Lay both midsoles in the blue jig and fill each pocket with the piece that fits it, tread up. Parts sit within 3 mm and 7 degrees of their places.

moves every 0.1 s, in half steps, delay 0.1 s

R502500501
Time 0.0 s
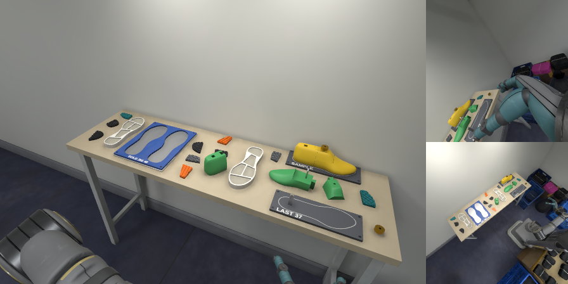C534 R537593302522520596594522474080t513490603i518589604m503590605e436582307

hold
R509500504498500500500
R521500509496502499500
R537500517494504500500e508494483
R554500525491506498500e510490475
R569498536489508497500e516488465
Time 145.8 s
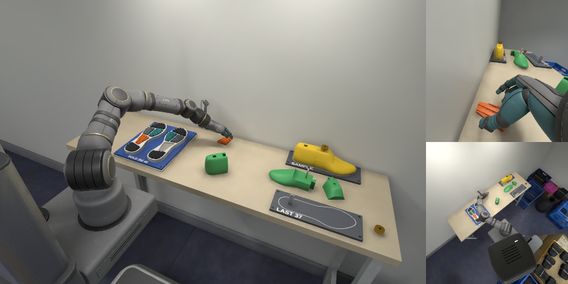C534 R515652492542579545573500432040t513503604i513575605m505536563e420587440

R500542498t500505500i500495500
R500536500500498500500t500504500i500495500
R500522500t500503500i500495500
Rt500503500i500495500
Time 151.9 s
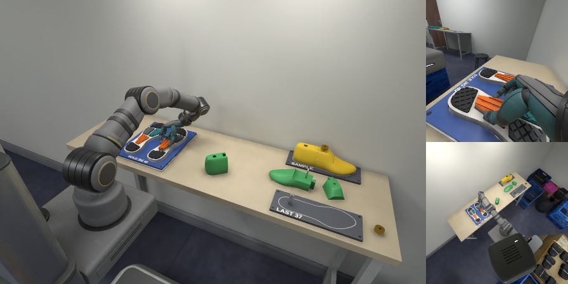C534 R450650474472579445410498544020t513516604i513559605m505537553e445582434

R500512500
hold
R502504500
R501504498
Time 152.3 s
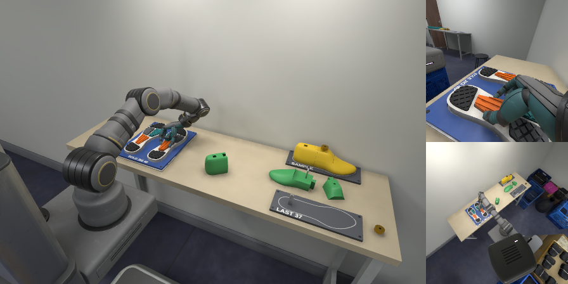C534 R449652474472579445410498544020t514516604i513559605m505537553e445584434

hold
hold
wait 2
R500502498498500500500t499505499i500494499
R500502498496500501500t500499500i500499500
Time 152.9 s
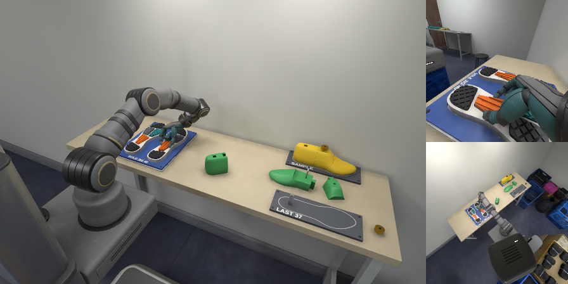C534 R450652474472579445410498544019t514516604i513559605m505537553e445584434

Ri500501500
Rt500499500i500502500
R502502500t500499500i500503500
R502500500t500498500i500504500
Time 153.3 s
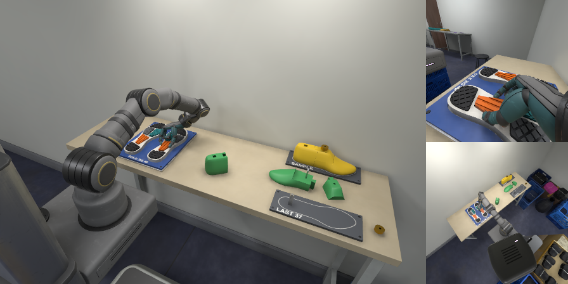C534 R449652474471578444410498544022t514514604i513561605m505537553e445584434

R502496500t499491500i500512500m500499503
R502488500t498483499i500519499m500499506
R501468498t498476498i500524498m500499506
R500444498t499486499i500514499m500500505
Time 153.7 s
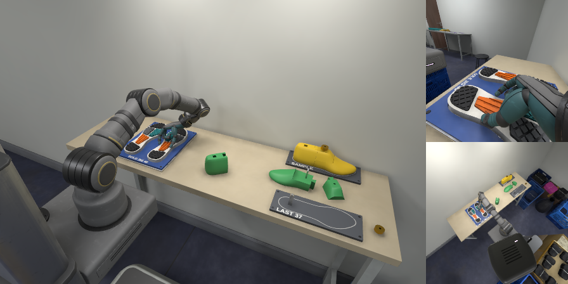C534 R450651474471578444410498544034t514507604i513571605m505536556e445584434

R499414496t500495500i500505500m500500504
R498394492t500502501
R492390475502500501500i500498501
R487396458
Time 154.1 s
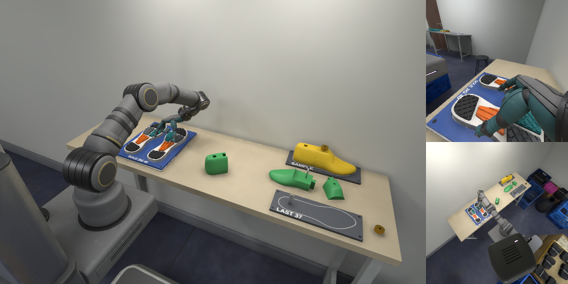C534 R449639473472578444410499544054t513494604i513585605m505536562e443575431

R486414454502500500500
R491430463
R495454479
hold
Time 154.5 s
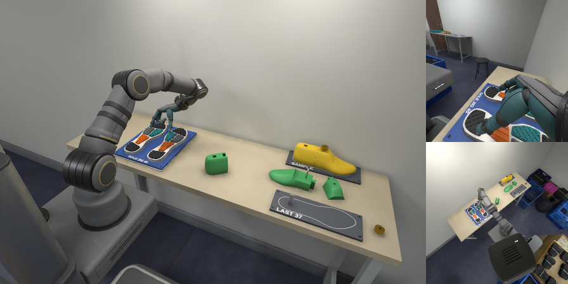C534 R448627467472579445410498544052t512495604i513584605m505536562e440566427

hold
hold
hold
hold
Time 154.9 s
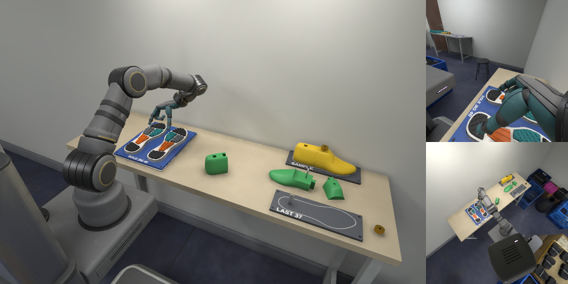C534 R447624466472578445410498544052t513495604i513584605m505536562e439564425

hold
hold
hold
hold
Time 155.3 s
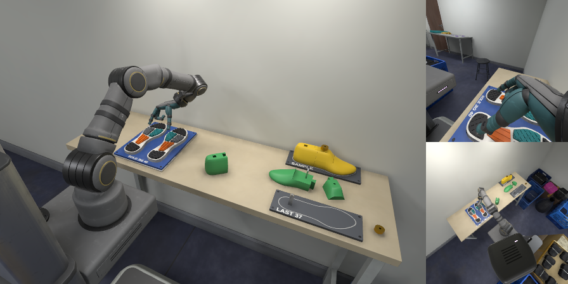C534 R447624466472578445410498544052t513495604i513584605m505536562e439564425

hold
hold
hold
hold
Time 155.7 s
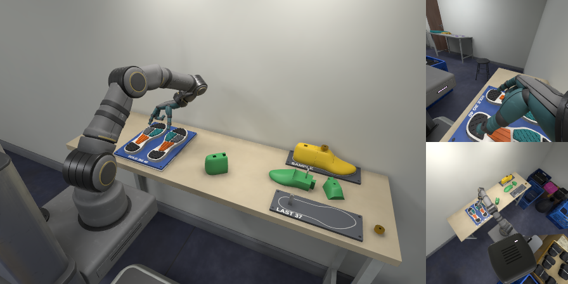C534 R447624466472578445410498544052t513495604i513584605m505536562e439564425

done
